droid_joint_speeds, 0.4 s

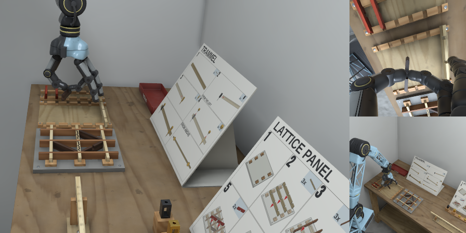R joints 2 23 -5 126 3 32 26, 567 -60 66, 0 -1 -100, 81 -58 0, 0, tips 0 -14 158, 30 96 176, 0 9 160, -30 95 176. Torso joints 491. Camera 115 -1386 569, 51 78 -38, 86 -50 11

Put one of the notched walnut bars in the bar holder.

[-0.31, 0.10, 0.13, -0.18, -0.12, 0.08, 0.06, 1.00, 0.000, 0.000, 0.000, 0.000, 0.000, 0.000, 0.000, 0.000, 0.000, 0.000, 0.000, 0.000, 0.000]
